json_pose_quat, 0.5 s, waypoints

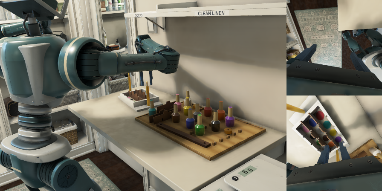R 508 -154 108, 1 0 -100, 57 -82 1, 32. L 290 282 231, 0 0 -100, -64 -77 0, 110. Base. Camera -594 -876 483, 78 53 -32, 54 -84 -8
{"right": {"position": [0.508, -0.154, 0.108], "rotation": [0.003, 0.954, 0.300, 0.003], "gripper": 0.032}, "left": {"position": [0.290, 0.282, 0.231], "rotation": [0.000, -0.941, 0.338, 0.000], "gripper": 0.110}, "base": [0.000, 0.000, 0.000]}

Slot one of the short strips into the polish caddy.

{"right": {"position": [0.471, -0.244, 0.121], "rotation": [0.002, 1.000, 0.001, 0.000]}}
